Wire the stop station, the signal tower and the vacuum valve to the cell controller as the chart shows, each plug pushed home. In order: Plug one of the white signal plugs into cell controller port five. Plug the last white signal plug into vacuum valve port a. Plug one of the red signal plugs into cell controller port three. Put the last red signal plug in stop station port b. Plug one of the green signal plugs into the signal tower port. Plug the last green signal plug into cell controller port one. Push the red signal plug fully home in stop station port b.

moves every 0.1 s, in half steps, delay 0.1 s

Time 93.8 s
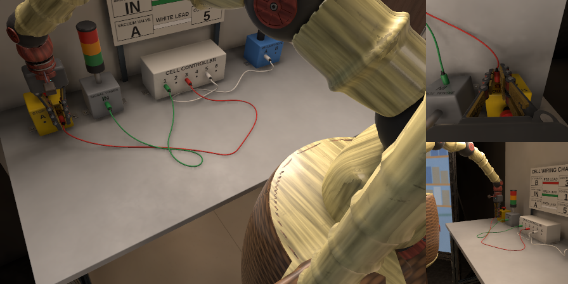C546 R404663428500600500414500448013e479535381

hold
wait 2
R502492504
R497488508
R495484514
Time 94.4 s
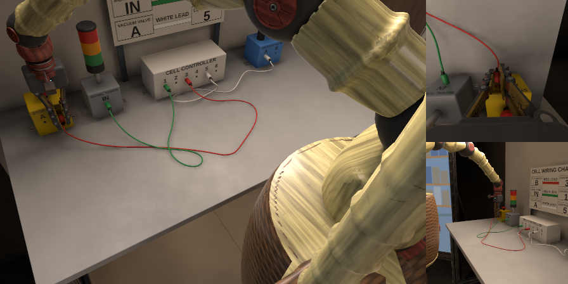C546 R404663428501600499414500448013e479536381

R492480517
R492480517
hold
R497488510
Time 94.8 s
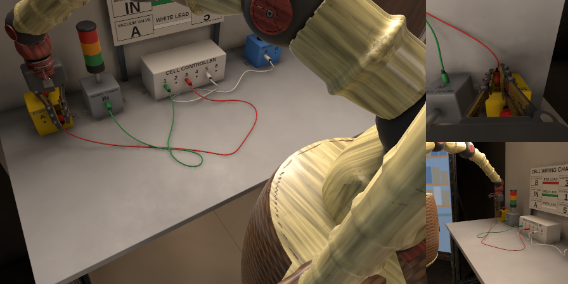C546 R403662428502600498415500448013e479538382

R500492504
hold
hold
R504494500
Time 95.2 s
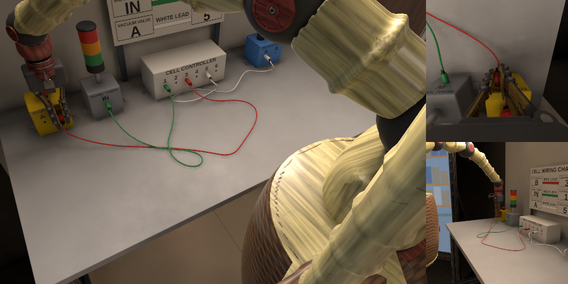C546 R403662428501600499414500448013e479537382

R506498497
hold
hold
R506498497500500500515
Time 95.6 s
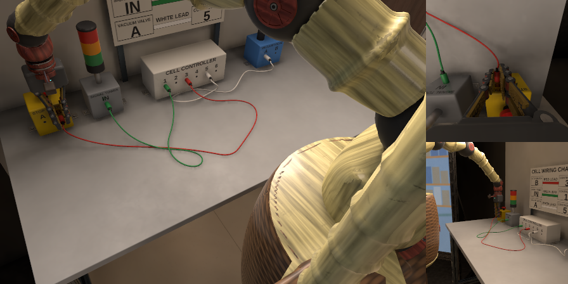C546 R403663428500600500414500448013e479535381

hold
hold
hold
hold
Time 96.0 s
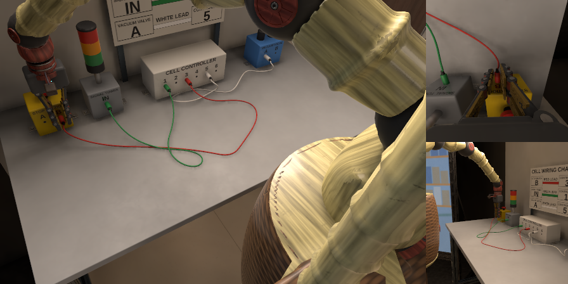C546 R404663428500600500414500448025e479535381

hold
R504490498
R509474491
R516454477
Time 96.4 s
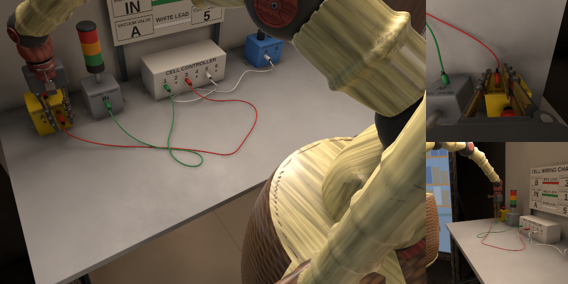C546 R404661427500600500414500448028e480533381

R531450451
R545456426
R555456415
R550450420
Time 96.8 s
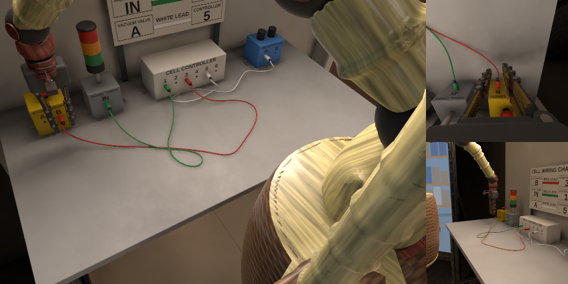C546 R412652414499600501414500448028e484515373

R543454434
R533462449
R523470466
R516480477
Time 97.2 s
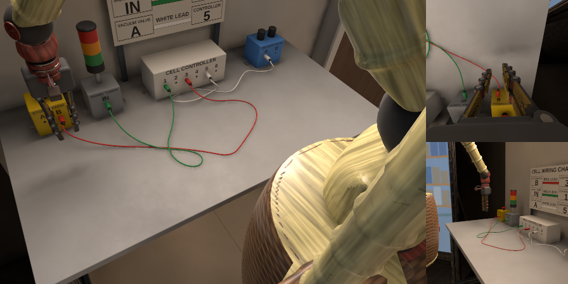C546 R419644403499600501414500448028e489503367

R509488487
hold
hold
R504496500
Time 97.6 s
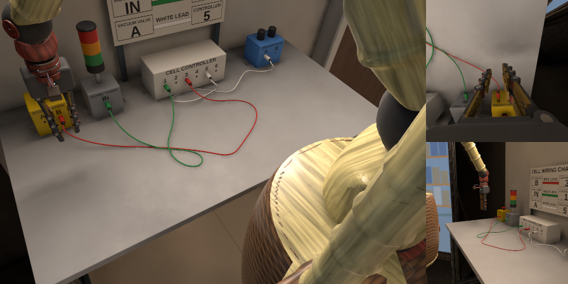C546 R420644401500600500414500448028e489502366

hold
hold
hold
hold
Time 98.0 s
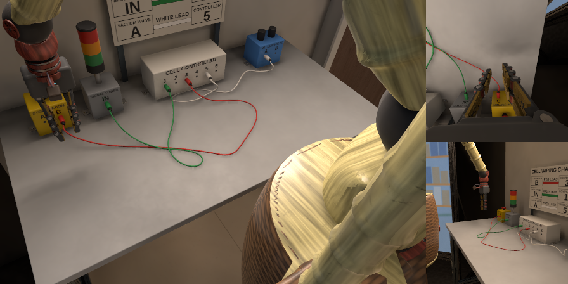C546 R420643401500600500414500448028e489501366

hold
hold
hold
hold
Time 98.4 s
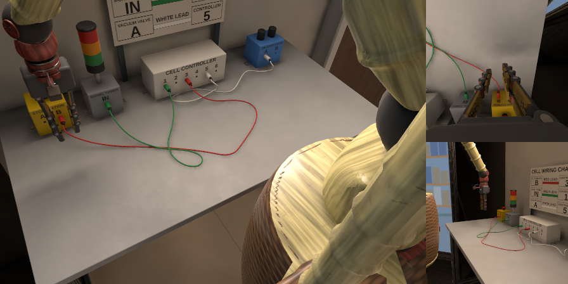C546 R420643401500600500414500448028e489502366

done
